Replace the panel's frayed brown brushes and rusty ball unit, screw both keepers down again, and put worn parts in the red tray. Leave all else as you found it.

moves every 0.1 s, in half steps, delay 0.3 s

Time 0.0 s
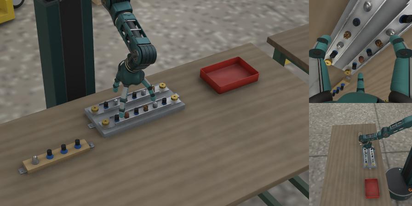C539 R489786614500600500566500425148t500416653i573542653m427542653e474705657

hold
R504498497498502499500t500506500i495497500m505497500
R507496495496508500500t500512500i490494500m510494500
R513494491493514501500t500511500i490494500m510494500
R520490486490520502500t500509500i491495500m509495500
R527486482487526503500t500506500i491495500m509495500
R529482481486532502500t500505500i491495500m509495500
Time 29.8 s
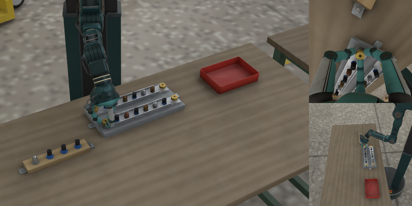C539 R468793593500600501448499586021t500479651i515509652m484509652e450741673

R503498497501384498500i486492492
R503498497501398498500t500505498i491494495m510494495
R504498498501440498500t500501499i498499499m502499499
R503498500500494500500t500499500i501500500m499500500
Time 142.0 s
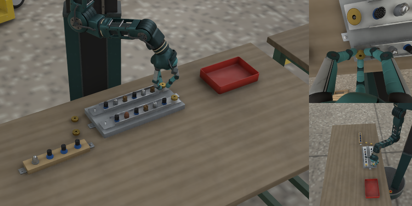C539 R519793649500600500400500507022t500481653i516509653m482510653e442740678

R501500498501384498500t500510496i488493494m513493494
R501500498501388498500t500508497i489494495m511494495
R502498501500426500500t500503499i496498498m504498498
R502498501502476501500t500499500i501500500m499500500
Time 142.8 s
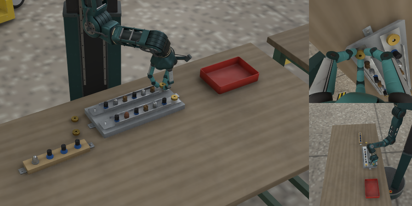C539 R519793649500600501452501412022t500480652i516509652m483510653e456740670

R500500500498612499500
R500500500498606499500t500501500i499500500m502499499
R500498500498574499500t500504500i496498500m505497499
R500500500498534499500m505497500
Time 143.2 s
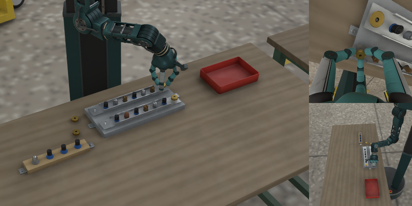C539 R519793649499600501404500471026t500477652i518510652m482510653e447741676

Rt500504500i496498500m501499500
R500500500500502500500t500501500i498499499m502499499
Rt500505497i492496496m509495495
Rt500509496i488493493m513492493
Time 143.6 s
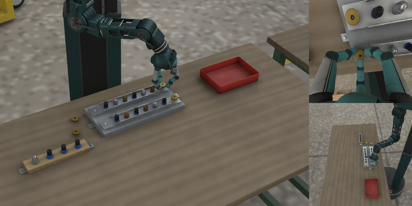C539 R519793649500600500401500515022t500480652i516509653m484509653e441740678

R500502500500498500500
R500500500500470500500
R500500500500430500500t500507497i489494495
R500500500500400500500
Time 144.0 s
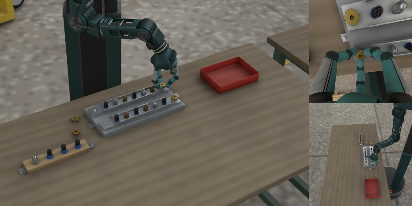C539 R519793649500600500401500515019t500481652i515509652m485509652e441740678

R500500500500388500500t500508496i489494494m513493493
R500500500500386500500t500510495i487493493m514492492
R500500500500384500500t500511495i485492492m516491491
R500500500500408500500t500505498i492496496m508495496
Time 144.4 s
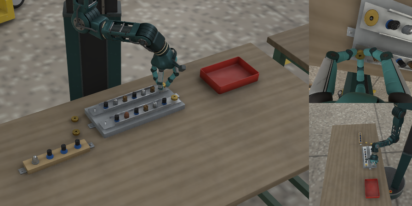C539 R519793649500600500407500463019t500481652i515509652m485509652e445740677

R500500500502452501500t500499500i500500501m500500501
R499500502502510501500i501501500m499500500
R499500502500568500500t500498500i502501500m499501500
R497500500500604500500t500498500i502501499m499501499
